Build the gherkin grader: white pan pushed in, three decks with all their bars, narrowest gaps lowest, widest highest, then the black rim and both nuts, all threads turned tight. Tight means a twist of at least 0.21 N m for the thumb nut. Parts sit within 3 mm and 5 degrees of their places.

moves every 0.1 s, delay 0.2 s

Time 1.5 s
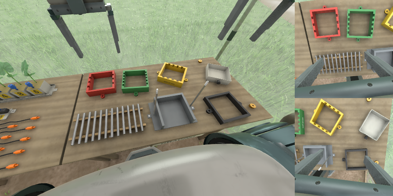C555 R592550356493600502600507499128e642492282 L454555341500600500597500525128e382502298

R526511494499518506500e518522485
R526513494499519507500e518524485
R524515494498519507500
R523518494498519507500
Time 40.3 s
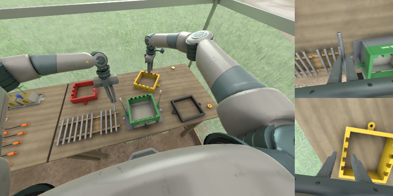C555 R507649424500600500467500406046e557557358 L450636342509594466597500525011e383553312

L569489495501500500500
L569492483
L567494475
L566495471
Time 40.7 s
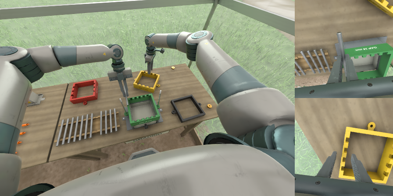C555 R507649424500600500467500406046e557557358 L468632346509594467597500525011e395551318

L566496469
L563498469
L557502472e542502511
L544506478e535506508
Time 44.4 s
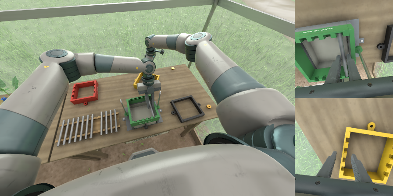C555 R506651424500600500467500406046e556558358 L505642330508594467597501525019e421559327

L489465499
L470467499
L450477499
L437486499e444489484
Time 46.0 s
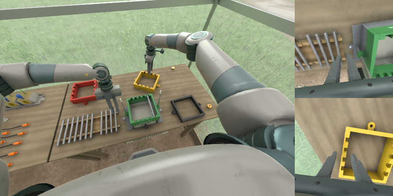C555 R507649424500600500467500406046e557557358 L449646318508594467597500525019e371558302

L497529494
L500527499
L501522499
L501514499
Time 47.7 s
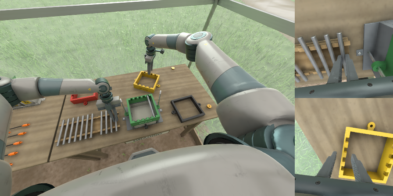C555 R507650424500600500467500406046e557558358 L447661315508594467597501525011e371567301

L500491499
L500476499
L502463509
L506458525
L510459541
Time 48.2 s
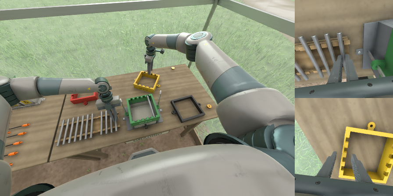C555 R507650424500600500467500406046e557558358 L447659315508594467597501525011e370566301

L514462553e528479525
L516465558e533481527
L517466561e536483527
L524467556e541485528
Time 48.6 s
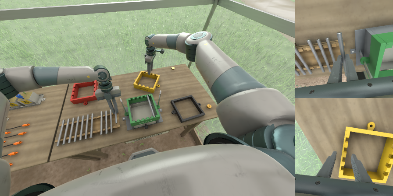C555 R507650424500600500467500406046e557558358 L449645328508594466597501525011e377557307

L534468548e544487527
L546473530e546489526
L556480508
L561488487
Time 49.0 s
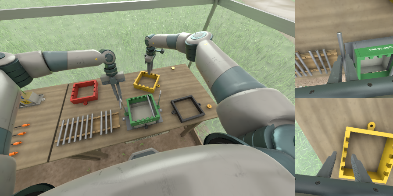C555 R507650424500600500467500406046e557558358 L456636344508594466597501525011e387553314

L563493472
L561496464
L560498461
Re494505500 L559501461500500499500e535503512
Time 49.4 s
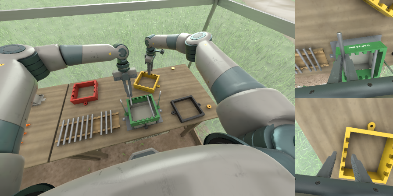C555 R506650424500600500467500406046e557558358 L477632343507594467597501525011e402551321

L556505462e535504511
L544510470
L524515482
L508520493
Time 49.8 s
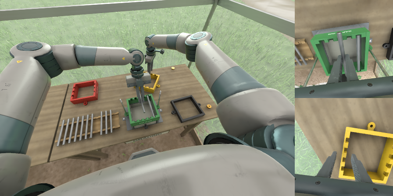C555 R506650424500600500467500406046e557558358 L495632331508594467597501525011e413551325

L499523498
L498521499
L499514499
hold
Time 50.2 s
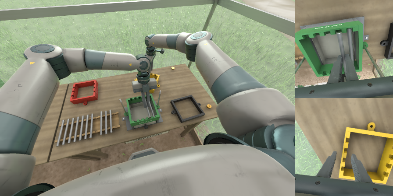C555 R506650424500600500467500406046e557558358 L499638328508594467597500525011e415556325

hold
hold
hold
L499500499500500500510
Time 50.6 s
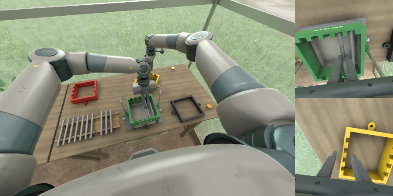C555 R506650424500600500467500406046e557558358 L499641328508594467597500525011e415557325

L499500499500500500508
hold
hold
L499490499
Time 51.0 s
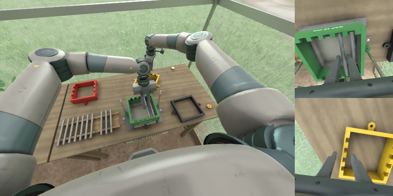C555 R506650424500600500467500406046e557558358 L499641328508594467597500525019e415557325

L499474498
L489465499
L471467501
L453476503
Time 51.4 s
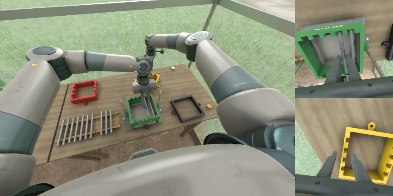C555 R506650424500600500467500406046e557558358 L499637328508594467597500525019e415556325

L440485504e450490483
L434493502e446492478
L433500500
L434507494
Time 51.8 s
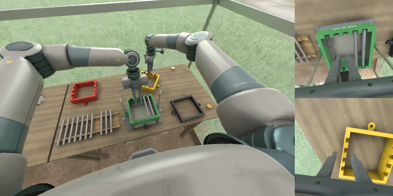C555 R506650424500600500467500406046e557558358 L482630330509594467597500525019e399550320

L436513489
L439521482
L444528476e455513469
L449534471
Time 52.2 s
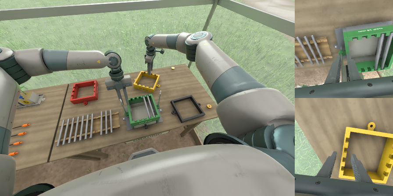C555 R507650424500600500467500406046e557558358 L461633328509594467597500525019e382551311

L453537468500500500500
L458538468
L462538470
L472535476
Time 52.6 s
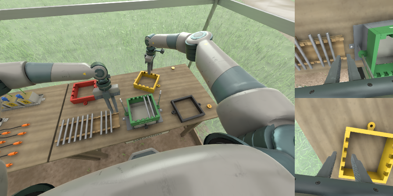C555 R507649424500600500467500406046e557557358 L447643320509594467597500525019e372554303

L485530487
L495527495
L501526499
L501522500
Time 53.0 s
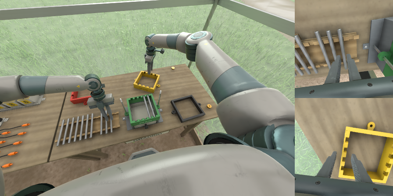C555 R507649424500600500467500406046e557557359 L439655313509594467597500525019e364563295

L501514499
hold
hold
hold
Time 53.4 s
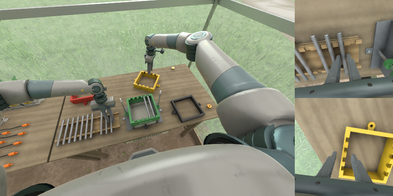C555 R507649424500600500467500406046e557557358 L439661313509594467597500525019e365566295

hold
hold
L501499499500500500481
hold
hold
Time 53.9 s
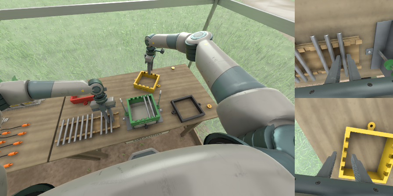C555 R507649424500600500467500406046e557557358 L439661313509594467597500525011e365566295

hold
L500497499e501495502
L500483499
L501469502
L507460516
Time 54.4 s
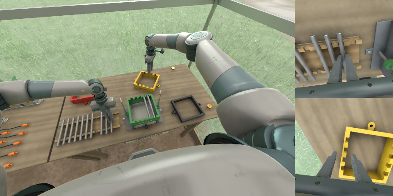C555 R507649424500600500467500406046e557558358 L439661313509594467597500525011e365566295

L514459531
L520462547
L523466555
L525468559
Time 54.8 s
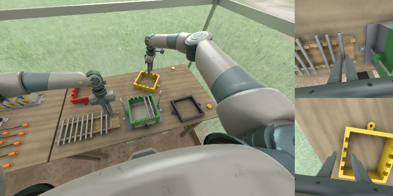C555 R507649424500600500467500406046e557558359 L442648321509594467597500525011e368558300

L526470558e542487533
L531470554e546487533
L538470547e547486531
L549474528
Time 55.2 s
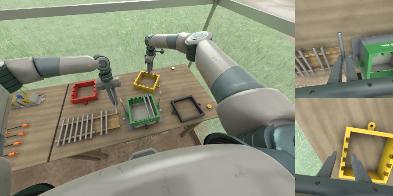C555 R507650424500600500467500406046e557558358 L450639340509594466597500525011e381554310

L557480507
L560486485
L560492468
L557496459
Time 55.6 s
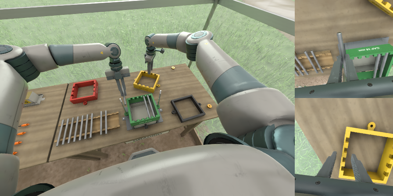C555 R507649424500600500467500406046e557557358 L464631346508594467597500525011e391550316

L555499455e528500512
L552503456
L547507459
L531513473
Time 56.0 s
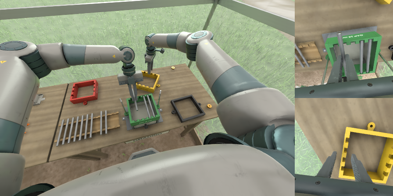C555 R507649424500600500467500406046e557557358 L483630335508594467597500525011e401550321

L514518487
L503522496
L499523499
L498517499501500500500
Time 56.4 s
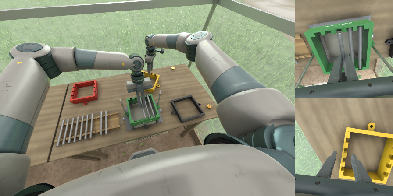C555 R506650424500600500467500406046e556558358 L492636327509594467597500525011e408554323

L499510498
hold
hold
hold
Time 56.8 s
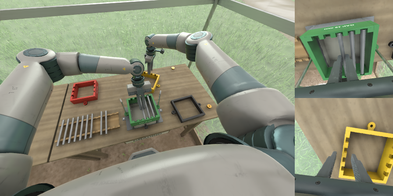C555 R506650424500600500467500406046e557557358 L492641327508594467597500525011e408556323

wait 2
L500499500500500500510
L500499500500500500508
L500499499
hold
